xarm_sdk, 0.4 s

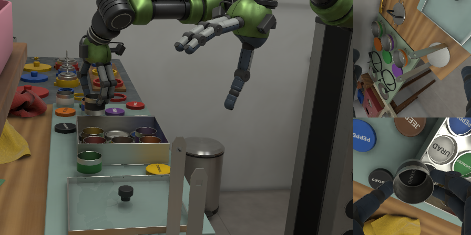R 522 -111 119, 0 0 -100, -56 83 0, 44, tips 0 -30 145, 12 30 147, -12 31 146. L 369 360 286, 62 31 -72, -65 -31 -69, 126, tips 0 75 145, 12 -74 147, -12 -74 147. Base. Camera 605 1118 457, -23 -93 -30, -97 22 7
right.set_servo_cartesian([521.8, -111.4, 118.7, 180.0, -0.1, -145.7])
right.set_gripper_position(296)
right.move_thumb(0.0, -30.5, 145.1)
right.move_index(11.5, 30.1, 146.5)
right.move_middle(-11.5, 31.0, 146.3)
left.set_servo_cartesian([368.9, 360.4, 286.1, -136.0, 0.2, -64.1])
left.set_gripper_position(850)
left.move_thumb(0.0, 75.2, 145.4)
left.move_index(11.5, -74.1, 146.5)
left.move_middle(-11.5, -74.1, 146.5)
base.move(0.0, 0.0, 0.0)

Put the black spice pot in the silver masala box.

right.set_servo_cartesian([532.0, -73.2, 120.0, 179.8, 0.4, -135.9])
right.set_gripper_position(198)
right.move_thumb(0.0, -19.8, 142.9)
right.move_index(11.5, 21.8, 145.0)
right.move_middle(-11.5, 22.6, 144.8)
left.set_servo_cartesian([369.0, 360.7, 285.9, -136.0, 0.3, -64.1])
